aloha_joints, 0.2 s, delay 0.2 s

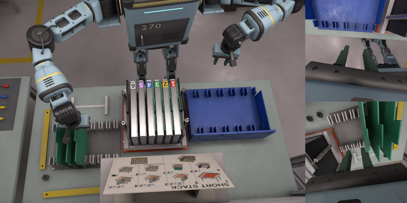R joints 120 54 -121 78 105 -80 25, 511 -433 1064, -1 1 -100, -11 -99 -1, 26. L joints 129 62 -112 136 103 -84 55, 299 252 1099, 0 0 -100, -27 -96 0, 39. Torso joints 513. Base. Camera 845 -177 2119, -36 7 -93, 16 99 1
[2.246, 1.074, -1.959, 2.377, 1.795, -1.457, 0.967, 0.35, 2.091, 0.944, -2.107, 1.357, 1.840, -1.398, 0.437, 0.24, 0.513, 0.000, 0.000, 0.000]

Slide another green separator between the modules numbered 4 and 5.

[2.244, 1.073, -1.961, 2.376, 1.794, -1.456, 0.966, 0.35, 2.043, 0.947, -2.093, 1.225, 1.839, -1.401, 0.311, 0.24, 0.514, 0.000, 0.000, 0.000]
